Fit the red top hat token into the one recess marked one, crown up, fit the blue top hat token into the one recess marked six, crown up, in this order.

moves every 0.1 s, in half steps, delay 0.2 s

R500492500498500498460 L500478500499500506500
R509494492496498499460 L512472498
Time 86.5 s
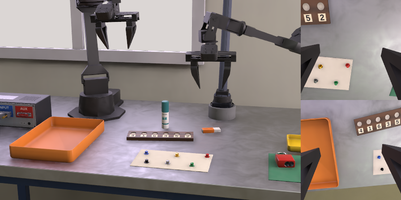C515 R473563630499600501597501477066 L544591611501600500597499476066

R524498479492496500460 L529466492
R545506461485494499500 L554452485
R565512445482490500500 L579448477
R577524434480490500500 L600458470
R588536430480488500500 L610468468
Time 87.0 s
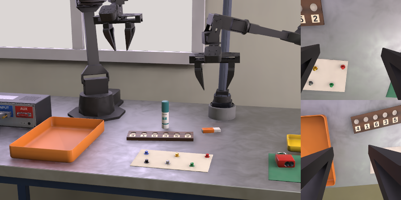C515 R478565626499600497598500479028 L551591610503600501597497475066

R593546425479488498500 L614476470
R595552422477488498500 L610476470
R595552422477488498500 L597478477
R599552424477490498500 L580478482
R600554426479488498500 L563480488
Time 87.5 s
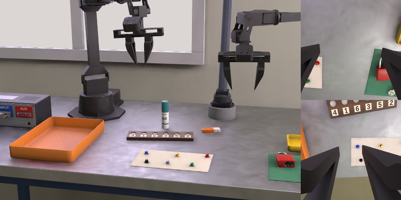C515 R495576612499599485599499487024 L572591604502600501597498476066

R598556426479488498500 L548480493
R594560427479488498500 L531480494
R591562425477490498500
R590566428477488498500
R590568430477488498500 L504478499
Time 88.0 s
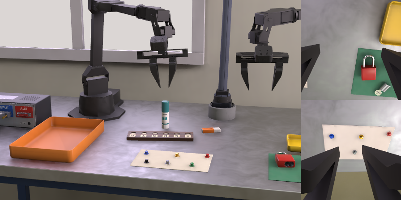C515 R513591598500597474600499494024 L581591602502600501597498476066

R591570431477488498500
R593570431477488498500
R591574433479488498500
R586580439479488498500
R573580447479488496500
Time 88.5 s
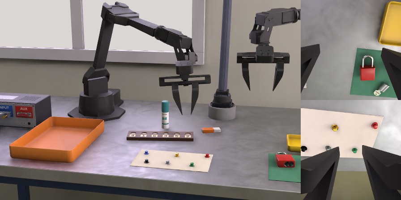C515 R530608586501593463600500502024 L581591602502600501597498476066

R557572458477488496500
R541556468479488496500
R528542478481490498500
R516530489
R509516494
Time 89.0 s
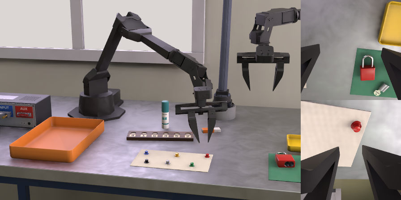C515 R540625578505588452600500509024 L581591602502600501597498476066

hold
R504496497
hold
hold
R504492499
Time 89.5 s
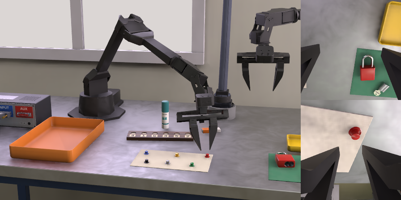C515 R541628578505587450599500511024 L582591602502600501597498476066

R508496500
R513502504
R513508506
R515510503
R511508502
R508506498
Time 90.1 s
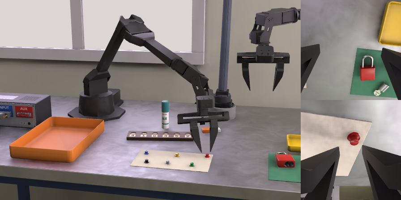C515 R542630578505587450599500510024 L582591602502600501597498476066

hold
hold
hold
hold
R504484497498498498483
R504480497
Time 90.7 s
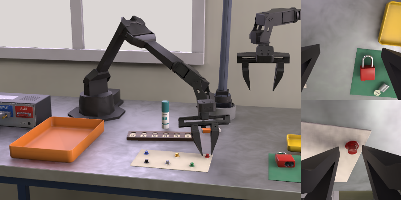C515 R542632579505587450599500511024 L582591602502600501597498476066

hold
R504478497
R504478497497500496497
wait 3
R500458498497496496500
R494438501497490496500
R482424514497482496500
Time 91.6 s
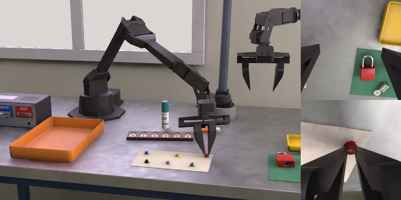C515 R542632579505587450599501511008 L582591602502600501597498476066

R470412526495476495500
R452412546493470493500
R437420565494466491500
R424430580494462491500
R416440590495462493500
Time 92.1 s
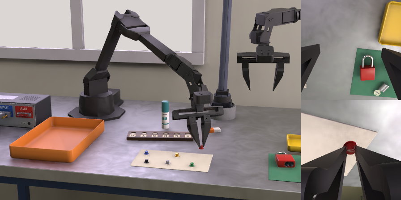C515 R536625585511588453596503528009 L582591602502600501597498476066

R410454595495462493500
R411468597497464493500
R412480594497464493500
R414488592497466493500
R412496592497466493500
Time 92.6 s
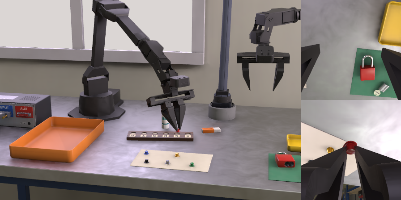C515 R519620604525587458584502555008 L582591602502600501597498476066

R414500590498466492500
R424506582498468492500
R440512569498470492500
R459516551499476494500
R470518534501482494500
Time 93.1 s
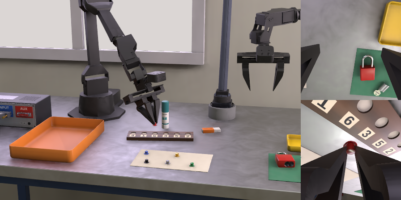C515 R501623623536587467564502577008 L582591602502600501597498476066

R483514518501492494500
R489510508
R496504503499502496500
R498502498
hold
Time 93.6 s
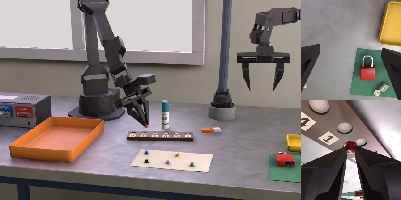C515 R496627629542586472555501584008 L582591602502600501597498476066

hold
R495506497
R491512496
R489516496
R489516496
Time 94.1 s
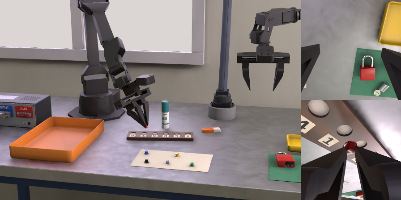C515 R496628629542586472555501584008 L582591602502600501597498476066

R491514496
hold
hold
hold
hold
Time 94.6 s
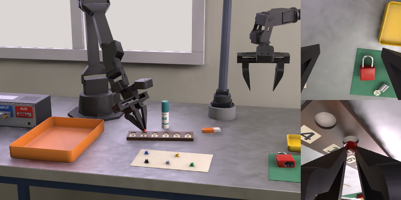C515 R494630628542586471555501584008 L582591602502600501597498476066

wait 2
R500504498
R500510500
R502512502
R503512504
hold
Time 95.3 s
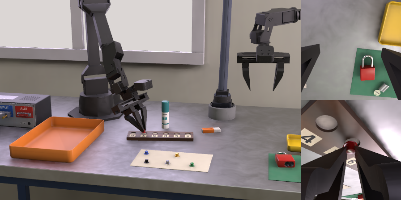C515 R494632628542586471555501583008 L582591602502600501597498476066

hold
hold
hold
R500504500
hold
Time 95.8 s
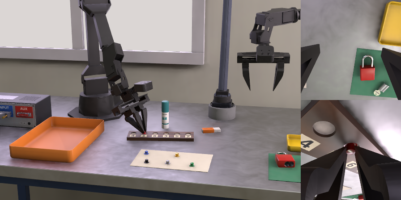C515 R495632628542586471556501583008 L582591602502600501597498476066

R500504498
hold
hold
R500504498500500502504
hold
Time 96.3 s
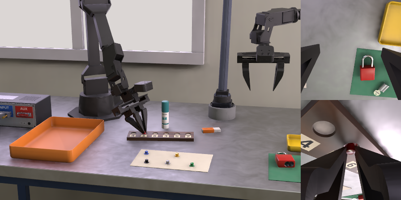C515 R495632628543586471555501583008 L582591602502600501597498476066

hold
hold
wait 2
R504482491
R509460484500502500500
R510444469500504500500
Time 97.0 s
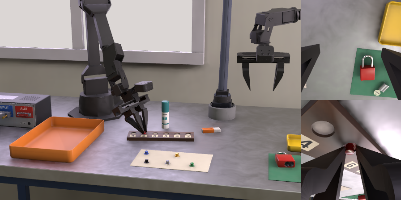C515 R495633628542586471555501583011 L582591602502600501597498476066

R509432451494504499512
R506440427494504499500
R502452404494506499500
R500466384494508499500
R500480376496510499500
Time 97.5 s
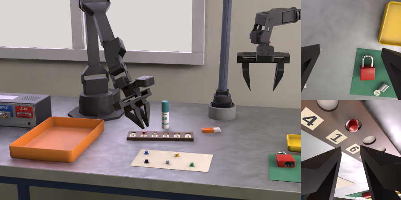C515 R496625622541587471559499581024 L582591602502600501597498476066

R504490373496512499500
R506498375498512498500
R507508387498512498500
R504516404498510498500
R502518426496508499500
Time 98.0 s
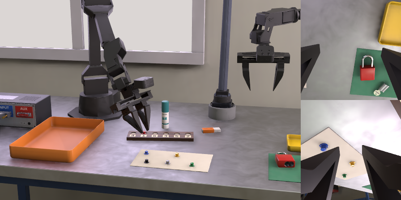C515 R496624599538587468565500576024 L582591602502600501597498476066

R501516445496508499500
R503508463
R504502477
hold
R502492487
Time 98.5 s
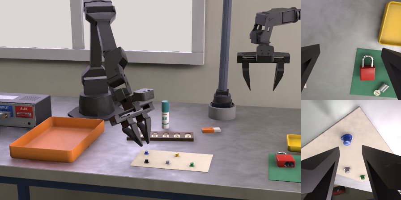C515 R496629589536587466568500573024 L582591602502600501597498476066

hold
hold
R505494485
R508500480
R512502477
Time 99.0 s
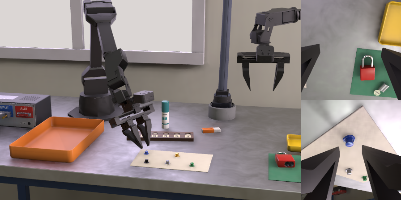C515 R496630589536587466569500573024 L582591602502600501597498476066

R512502479
R513498483
R511494486
hold
hold
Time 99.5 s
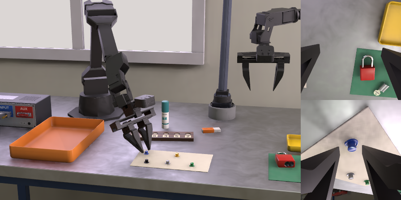C515 R497633587536587466569499572024 L582591602502600501597498476066

hold
R506486489496500499483
R504484489
hold
hold
R504484491496500499496
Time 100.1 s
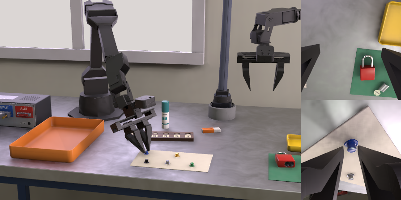C515 R497633587536587466569499572009 L582591602502600501597498476066

hold
hold
R504484491496500499504
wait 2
R502464489496496499500
R503446493496492499500
R505430507495484497500
R509420525491478498500
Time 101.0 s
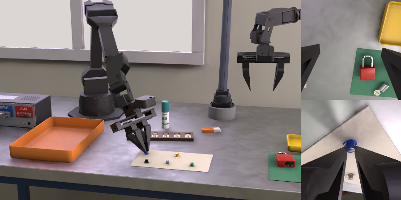C515 R497633587536587467568499573008 L582591602502600501597498476066

R513422555491474498500
R517436588493472497500
R524450613495468497500
R528462623495466497500
R526476625497468496500
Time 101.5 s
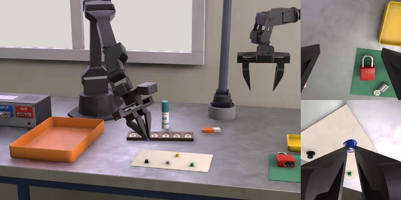C515 R499624597541587473556500583008 L582591602502600501597498476066

R522488622497468496500
R519500606497468496500
R515510587497470496500
R512522561497474496500
R508528539497482496500
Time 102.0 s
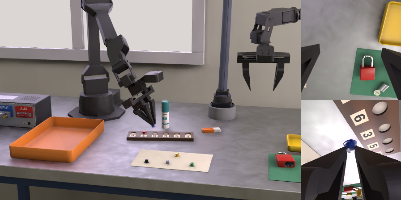C515 R503623621546587483534500594008 L582591602502600501597498476066

R506522519497490496500
R504518509
hold
hold
hold
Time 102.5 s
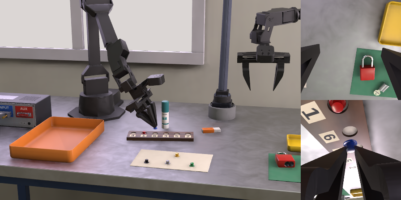C515 R504628628549586488523501597008 L582591602502600501597499476066

hold
R502504500
R500506500
R500510500
R500508500
R500508500
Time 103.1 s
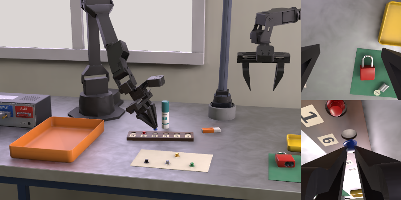C515 R504629628549586488523501597008 L582591602502600501597499476066

hold
R500502498
R500500498
R500500498498500500500
hold
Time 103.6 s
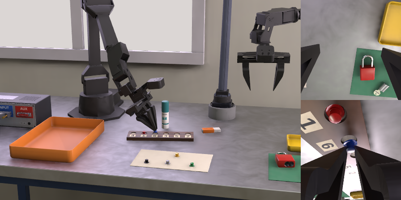C515 R504631629549586488523500597008 L582591602502600501597499476066

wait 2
R500500498
R499504496
R501506496
R501508494
hold
R501502494
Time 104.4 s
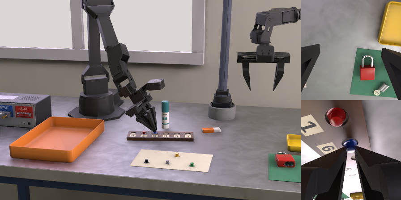C515 R503632628549586488523501597008 L582591602502600501597499476066

hold
hold
R501498494500502500510
R501498494500502500509
hold
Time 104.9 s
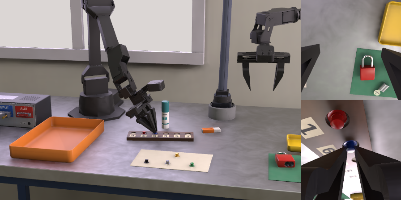C515 R504632628549586488523501597012 L582591602502600501597499476066

R501498494498500498500
hold
hold
hold
R500478492
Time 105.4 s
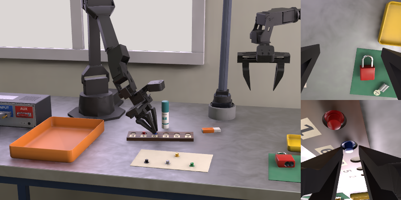C515 R504632628549586488523501597017 L582591602502600501597499476066

R502460487500502502500
R501442485502500510500
R500428480500498520523
R495418476500496531500
R488410470501494538500
